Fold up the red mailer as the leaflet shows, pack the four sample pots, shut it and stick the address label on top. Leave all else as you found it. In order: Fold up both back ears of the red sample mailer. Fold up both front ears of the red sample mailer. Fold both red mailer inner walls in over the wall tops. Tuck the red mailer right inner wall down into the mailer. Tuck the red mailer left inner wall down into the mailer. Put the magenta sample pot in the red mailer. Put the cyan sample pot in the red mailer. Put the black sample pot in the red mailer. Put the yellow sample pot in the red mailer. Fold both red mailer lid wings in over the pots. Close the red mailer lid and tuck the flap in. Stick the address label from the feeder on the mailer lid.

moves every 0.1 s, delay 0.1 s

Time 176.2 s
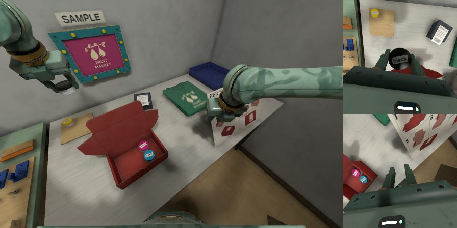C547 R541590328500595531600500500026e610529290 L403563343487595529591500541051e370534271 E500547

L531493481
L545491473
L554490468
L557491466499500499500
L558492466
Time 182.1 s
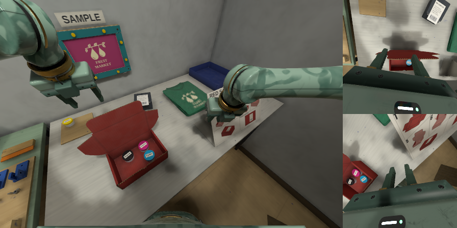C547 R541590328500595531600500500026e610529290 L425564326489596527591499540065e371531271 E500547

L436524524
L437527523
L437528522501499501503
L437529522
L438529523500500501505
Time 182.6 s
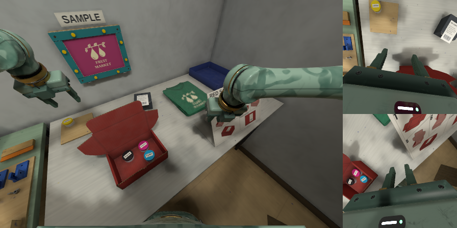C547 R541589328500595531600500500026e610529290 L392578340489596527591499541065e365541261 E500547

L438529523
L438529523501500501506
L438529522
L441527521
L452521517
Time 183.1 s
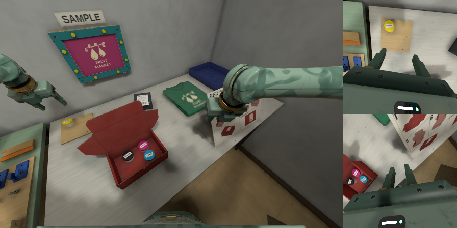C547 R541589328500595531600500500026e610529290 L355596354489596527591499541071e368546267 E500547

L467515512
L482507507
L493502503
hold
hold
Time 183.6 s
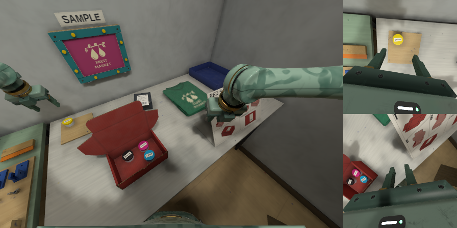C547 R541589328500595531600500500026e610529290 L346601358488595528591499541071e371548272 E500547

hold
hold
hold
R500502500 L500502500
R500508500e500508502 L500508500e500513501
R500516500499500500500e501515504 L500517500499500500500e499525501
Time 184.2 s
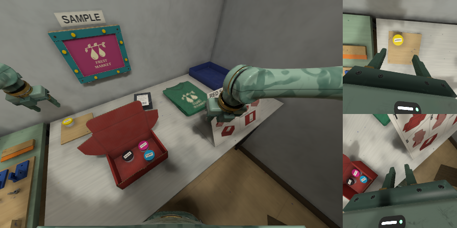C547 R541590327500595531600500500026e610529290 L346601357488595528591499541071e371549272 E500547

R500523500e501521505 L500525500e498532501
R500527501e501524506 L500527501e498533500
R501525500e501523506 L500525500e498530500
R501521499e501521505 L500521499e497527500
R500520499e501520506 L500520499e497526499
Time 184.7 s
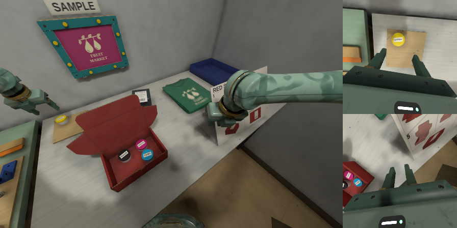C547 R541591323500595531600500500026e611528288 L346603352488595527591500542071e370553267 E500547

R500520499e501519506 L500519500e497525499
R500518499e501518505 L501518500e497525499
R500512499e501515505 L501512499e496523499
R500505499501500500500 Le498515499
L500499499501500500500
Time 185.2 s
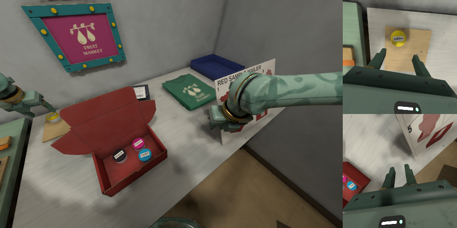C547 R541588318500595531600500500026e611527285 L346600348488595528591500542071e368555262 E500547

L500498499
hold
hold
L496505505
L492508511
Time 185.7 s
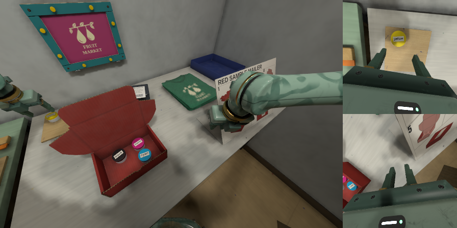C547 R541589318500595531600500500026e611527286 L345601350488595528591499541071e369556263 E500547

L488511517500500501500
L486513519
L488511516
L492507511
L495503506500500501500
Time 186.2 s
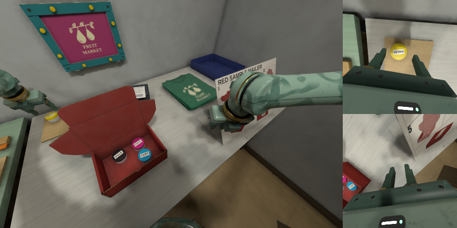C547 R541589318500595531600500500026e611527286 L339607358487595528591500541071e377557276 E500547

L498501502
hold
hold
hold
L499507500
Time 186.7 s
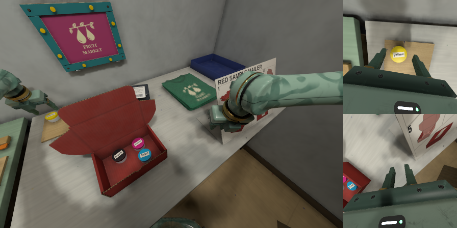C547 R541589318500595531600500500026e611527286 L339607358487595528591500541071e378556278 E500547

L499516500
L500522500500499500500
L500523500
L500519500
L500512500501500500469
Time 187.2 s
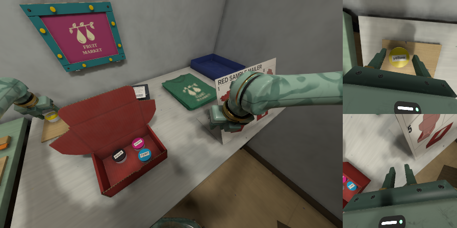C547 R541589318500595531600500500026e611527286 L338618358487595528591500542071e381560280 E500547

L500505500
L500502499500500500500
hold
L500501500
hold
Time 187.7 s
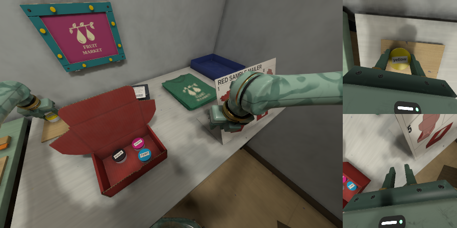C547 R541589318500595531600500500026e611527286 L338619359487595528591500542051e381560280 E500547

hold
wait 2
L502487498
L506474495500501500500
L521468491500503500500
L537469488500506499500
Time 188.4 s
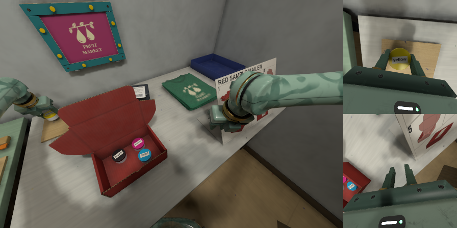C547 R541589318500595531600500500026e611527286 L341612357487595528591500541051e376560273 E500547

L548476486500509499500
L552483485499510499500
L554486485499510499500e489492481
L554486485499509499500
L555486485499509499500
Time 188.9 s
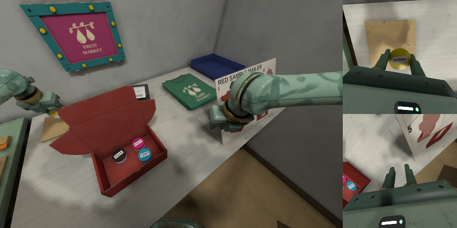C547 R541589318500595531600500500026e611527286 L367601350491595530596501526051e368557260 E500547

L555487486499510499500
L554486486500510499500
L553486486500510499500
L543488488499508499500
L531492491499506499500
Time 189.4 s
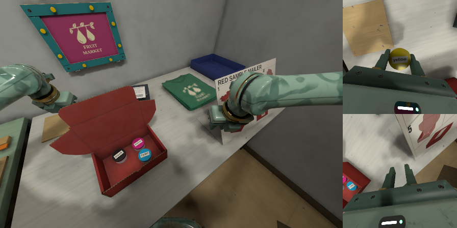C547 R541589318500595531600500500026e611528286 L397594342497595531600500508051e367556261 E500547

L517495495
hold
hold
hold
hold
hold
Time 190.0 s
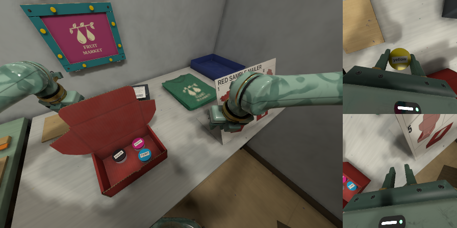C547 R541589318500595531600500500026e611528286 L401593340499595531600500505051e368556261 E500547

R500498499 L500498500
R500493499e500492498 L500493500e500493500
R500487499e499485496 L500486499e501486498
R500481498e499481494 L500480498501500500500e502481497
R500477498e499477494 L501477498e502478497
R500474499e499474493 L501473499e502476499
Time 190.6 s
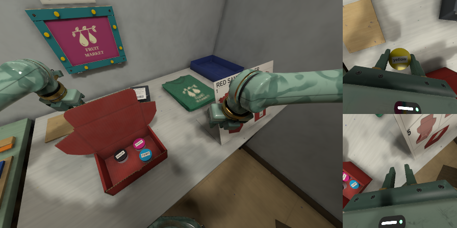C547 R541588321500595532600500500026e611526287 L402592343499595531600500505051e368555264 E500547

R500475500e499476494 L500474500e502477499
R500478500e499479495 L500478500e503479499
R500477499e499478495 L500477500e503479499
R500479499e499479495 L500479499e502479498
R500482500e499481496 L500482499e502481498
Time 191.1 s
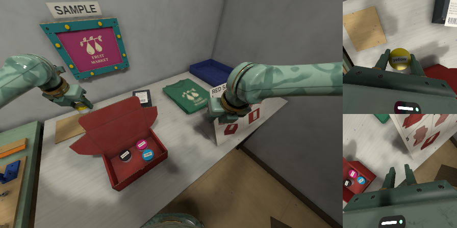C547 R541587325500595531600500500026e610524288 L402590348499595531600500505051e370554268 E500547

R500481500e499480496 L500480500e502480498
R500479499e499480495 L500479500e502479499
R500480499e499481496 L500480499e502481499
R500482500e499482496 L500482499e502483499
R500483500e499483497 L500483500e502483499
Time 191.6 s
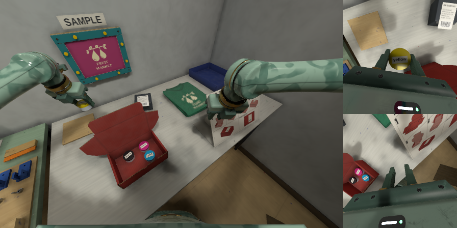C547 R541587329500595531600500500026e609524290 L401590351499595531600500505051e371553271 E500547

R500483500e499483497 L501482500e502482499
R501482500e499482497 L500482499e502481499
R501482499e499482497 L500482499e502481499
R500482499e499481497 L500481500e502481499
R500481500e499481497 L500481500e502480500
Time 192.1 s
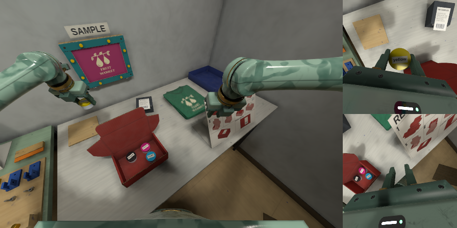C547 R541588332500595531600500500026e609525291 L402591355499595531600500505051e372555273 E500547

R500483500e499483498 L500484500e502481500
R500488500e499486499 L500488500e502483499
hold
L500498499500500500500
hold
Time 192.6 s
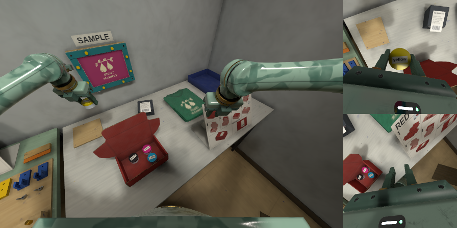C547 R541590334500595531600500500026e608527292 L402594357499595531600500505051e373555275 E500547

L500498500
hold
hold
B499499504
B498495514
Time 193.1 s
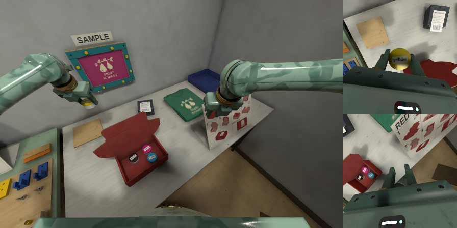C547 R542590334500595531600500500026e608527292 L402593357499595531600500505051e373555275 E500547

B497491528
B495488540
R500499499 B494484551
B493481561
B492479567
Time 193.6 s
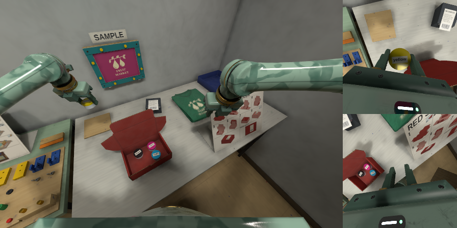C547 R541589334500595531600500500026e608526294 L402593357499595531600500505051e373555271 E500547

B491477573
B491476576
B492476574
B492477572
B492480566
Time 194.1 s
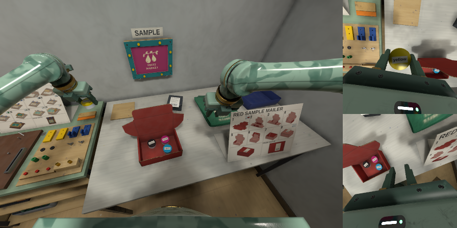C547 R541589334500595531600500500026e608526292 L402593357499595531600500505051e373555275 E500547

B493482559
B494484549
B495488538
B497492525
B499496511
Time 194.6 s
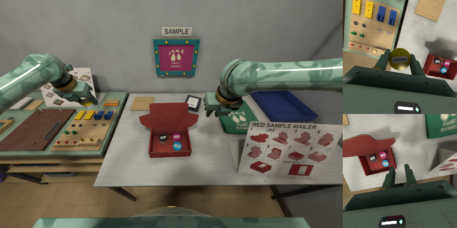C547 R541589334500595531600500500026e608526292 L402593357499595531600500505051e372555275 E500547

hold
hold
hold
hold
L515506494
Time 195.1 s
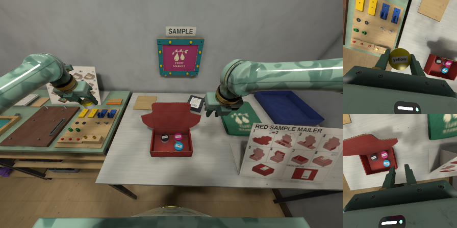C547 R541589334500595531600500500026e608526292 L402593357499595531600500505051e373555275 E500547

L531513488
L545519483500501500500
L554523480
L558526478500501500500
L559526478500501500500
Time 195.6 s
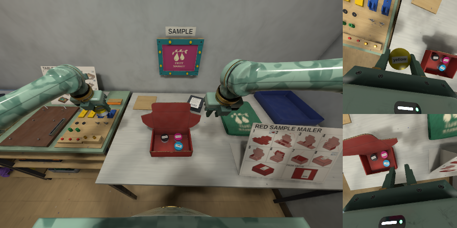C547 R541589334500595531600500500026e608526292 L423603349499595531600500505051e377561278 E500547

L558526479
L558526480500502500500
L558528483
L557531487
L556533492500501499500
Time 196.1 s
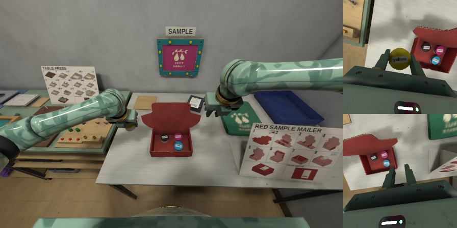C547 R541589334500595531600500500026e608526292 L458620338498595531600501503051e393572289 E500547

L556536496
L554538499
L551537501501501500500
L540529502
L528521501
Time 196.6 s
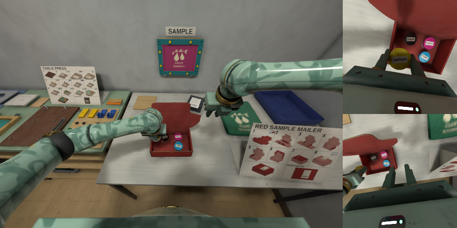C547 R541589334500595531600500500026e608526292 L485639337499595531600501502051e418585295 E500547

L515511501
L505504500
hold
hold
hold
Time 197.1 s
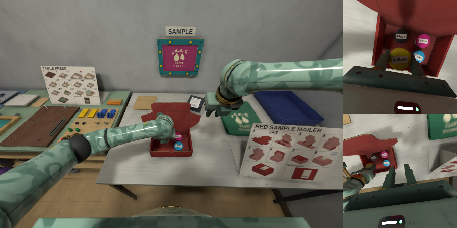C547 R541589334500595531600500500026e608526292 L490643337499595531600500502051e422587295 E500547

hold
L499499500
L498499501
hold
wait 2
L500511499
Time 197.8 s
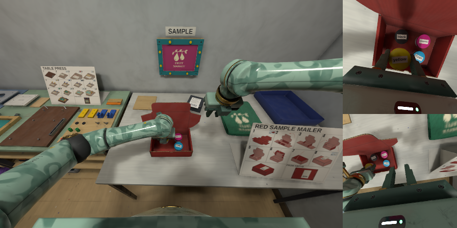C547 R541589334500595531600500500026e608526292 L489643337499595531600500502051e422587295 E500547

L500523498
L500531498
L501534497
L501536497
L500534498
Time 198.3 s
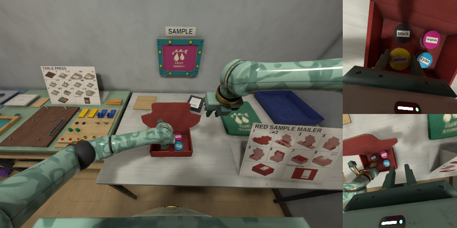C547 R541589334500595531600500500026e608526292 L489661337499595531600500502051e425593291 E500547

L500525498
L500515499
L500508499
L500505499500500500511
hold
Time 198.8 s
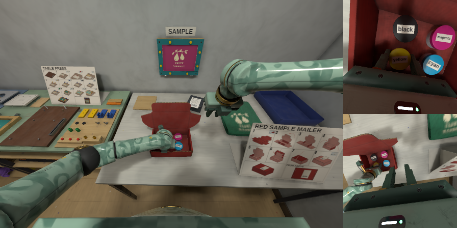C547 R541589334500595531600500500026e608526292 L490668336499595531600500502062e427595289 E500547

hold
hold
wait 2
Re500506501
Re502517502
Re502526502 L500501500
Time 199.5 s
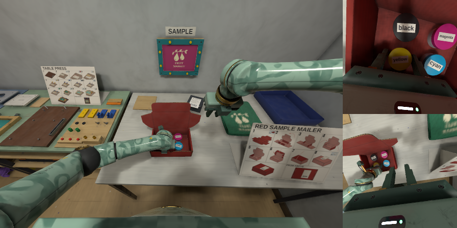C547 R541589334500595531600500500026e609529292 L490667336499595531600500502062e427595289 E500547

Re501527502
Re501527501
R500500500e500529501
Re498521501
hold
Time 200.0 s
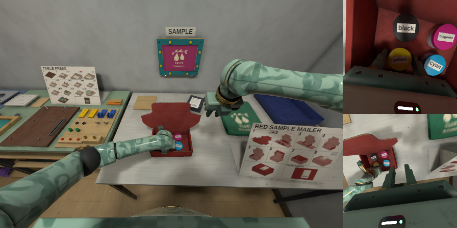C547 R541589334500595531600500500026e609544293 L490668336500595531600500502062e427595288 E500547

hold
hold
R499503506500491500503 L500485500
R499506512500481500506 L500467500500500500500
R500508517499473499500 L500452501e487485512
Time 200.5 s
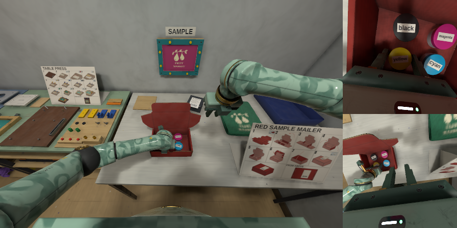C547 R541591337496595531599499514032e609547292 L490661336500595531600500502062e425594289 E500547

R500510520499467499505 L498443502500502500500e485480515
R499511521499465499500 L493440506501508499500e478476513
R499511521500464499504 L487441509502516498497
R499511521500464499500 L479445513502524497500
R499511521500464499504 L474448516503529496500
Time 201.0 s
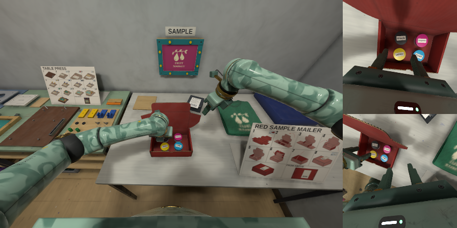C547 R541596347482596522575499566041e607556293 L486633339508594533599497484059e411581295 E500547

R499511521500464499500 L472449518504532496500
R500511520500464499504 L471451518504534495495
R501513520500464498500 L470459518504536495500
R501515519500466498500 L468471517505537495500
R501520513500477499500 L467486517505537494500
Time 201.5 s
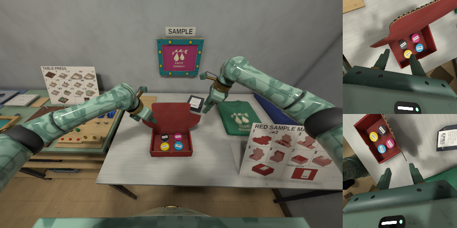C547 R541603359475597505516499599049e596561299 L470609349536589527570494429054e392569290 E500547

R500522507500488499500 L467498517505538494496e493504492
R500515502 L467505516505538494500
R500505500501499500500 L469508515505535495500
L478514510505525496500
L489519504503513498500
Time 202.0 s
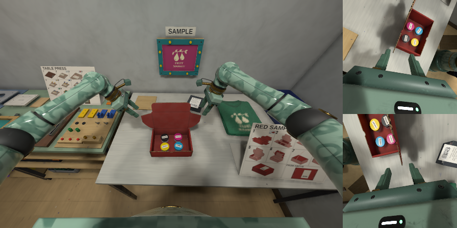C547 R542611361475597500499500600049e593564300 L452611358557582503507499400050e393571290 E500547

L496515500501506500500
L499506500
L500501500
hold
hold
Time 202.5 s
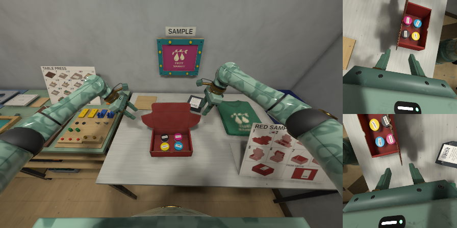C547 R542611361475597500499500600049e593564300 L451615359558582501502500400050e394572290 E500547

hold
hold
L501500499
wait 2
L500499499
hold
R500502500500500500497 L502501500500500500496
R496515502499500500500 L512512503499501500500
